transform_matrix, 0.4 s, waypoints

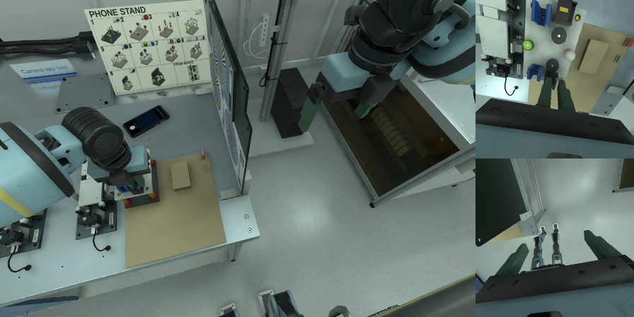R 393 -179 348, 0 0 -100, 0 -100 0, 110. L 481 239 128, -1 1 -100, -7 -100 0, 13. Base. Camera 195 80 655, 46 -18 -87, -30 -95 4
right matrix: 1.000 0.000 0.000 0.393 0.000 -1.000 0.000 -0.179 0.000 0.000 -1.000 0.348; gripper: 0.110
left matrix: 0.998 -0.066 -0.007 0.481 -0.066 -0.998 0.005 0.239 -0.007 -0.005 -1.000 0.128; gripper: 0.013
base: 0.000 0.000 0.000

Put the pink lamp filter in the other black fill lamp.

left matrix: 0.976 -0.218 0.000 0.490 -0.218 -0.976 0.002 0.220 0.000 -0.002 -1.000 0.148; gripper: 0.031
